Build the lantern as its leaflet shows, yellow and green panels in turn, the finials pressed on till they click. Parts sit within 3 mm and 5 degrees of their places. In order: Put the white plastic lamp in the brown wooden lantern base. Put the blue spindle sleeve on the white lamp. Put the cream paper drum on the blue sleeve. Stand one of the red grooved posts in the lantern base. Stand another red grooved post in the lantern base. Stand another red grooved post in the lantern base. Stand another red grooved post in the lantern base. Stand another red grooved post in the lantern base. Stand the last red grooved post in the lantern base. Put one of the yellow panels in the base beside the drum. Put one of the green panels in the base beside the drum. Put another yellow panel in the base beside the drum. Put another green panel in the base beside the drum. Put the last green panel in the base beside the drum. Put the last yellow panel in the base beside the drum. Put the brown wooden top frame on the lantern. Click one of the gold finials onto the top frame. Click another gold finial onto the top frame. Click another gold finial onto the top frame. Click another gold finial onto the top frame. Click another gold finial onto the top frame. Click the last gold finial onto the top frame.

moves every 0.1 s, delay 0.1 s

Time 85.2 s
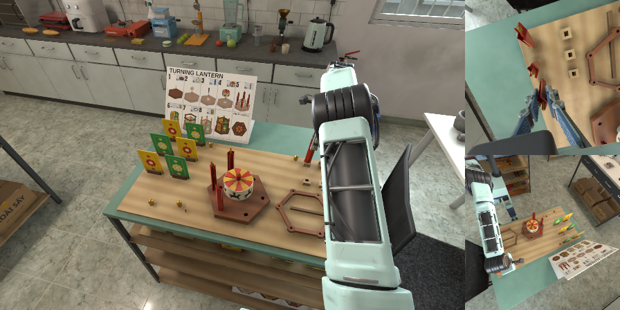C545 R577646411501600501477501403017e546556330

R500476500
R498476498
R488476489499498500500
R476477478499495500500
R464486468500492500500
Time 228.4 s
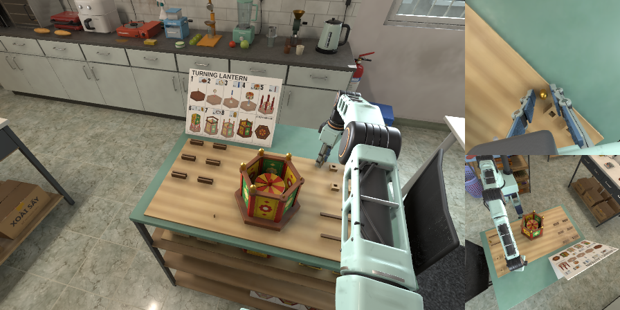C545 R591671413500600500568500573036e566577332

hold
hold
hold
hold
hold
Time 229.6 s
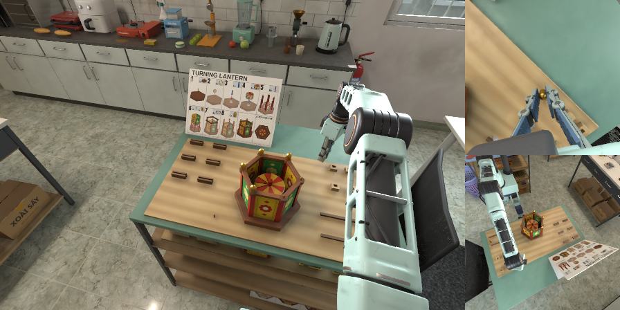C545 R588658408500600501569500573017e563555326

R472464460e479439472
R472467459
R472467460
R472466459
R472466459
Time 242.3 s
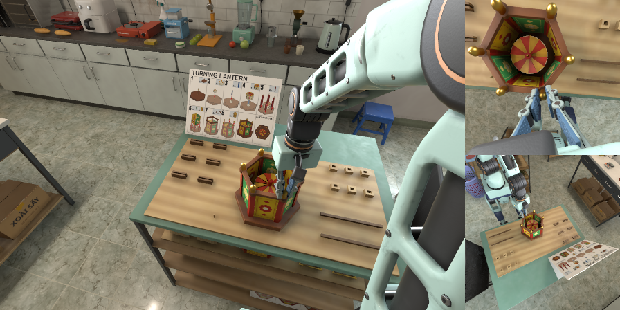C545 R536630343500600500599500512016e537504274

R500506500
R500508500
R500510500
R500510499
R500500501500500500500
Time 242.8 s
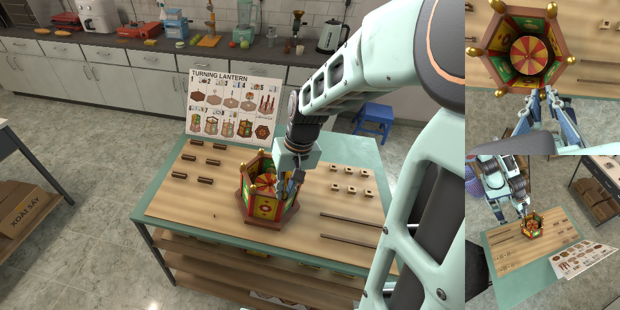C545 R536631344500600501599500512016e537504276

R500500500
hold
hold
hold
hold
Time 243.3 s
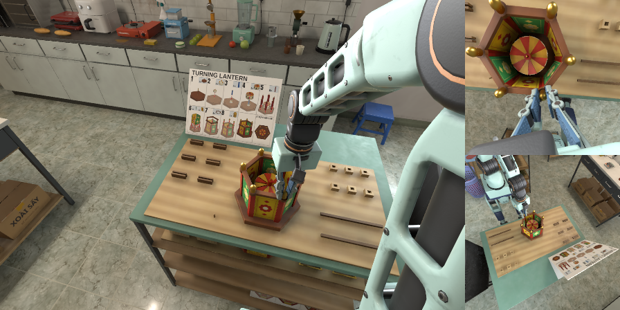C545 R536631343500600501599500512016e537504275

R500500499499500500519
hold
hold
R500501500
R500501500
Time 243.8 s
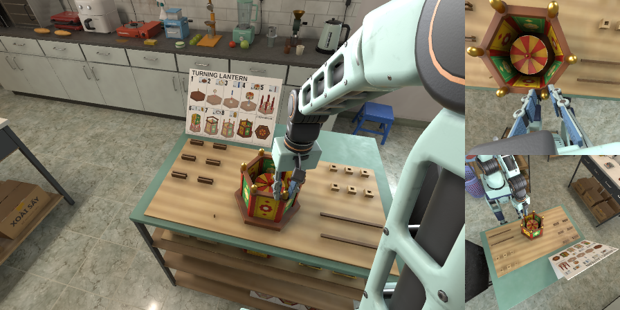C545 R536630343500600500599500512035e537504275

R500491500
R500477499500500500540
R498466490501500500540
R494463476500500500540
R491468464500500500532
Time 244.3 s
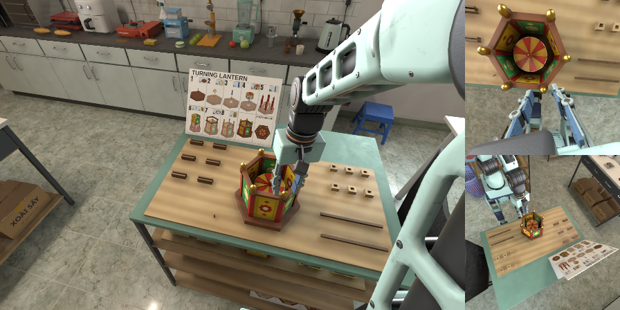C545 R535620339500600501599500512054e538501262

R490475458
R491483462499500500500
R492488472
R496494485
hold
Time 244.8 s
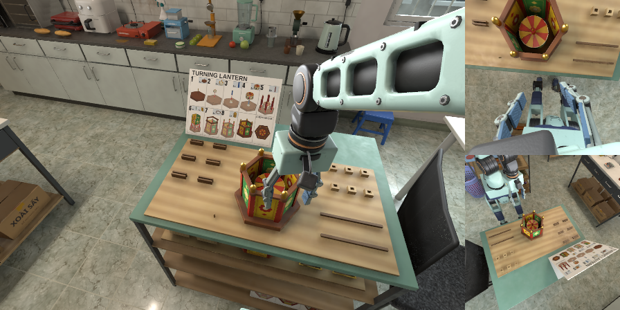C545 R531608322500600501599500512080e541500242

R500501499
hold
hold
hold
hold
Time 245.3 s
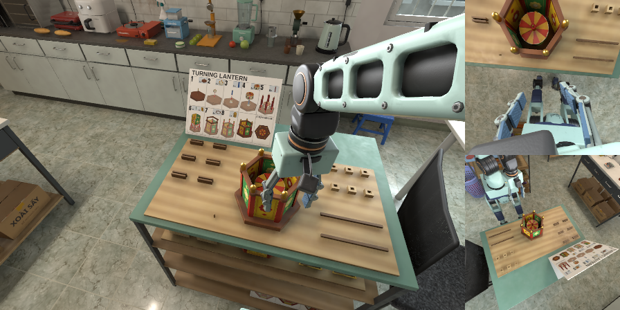C545 R531609321500600500599500512080e541500242

hold
hold
hold
hold
hold
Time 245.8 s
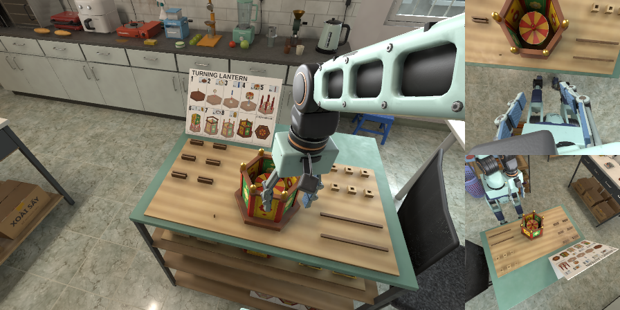C545 R531609321500600500599500512080e541500242

done
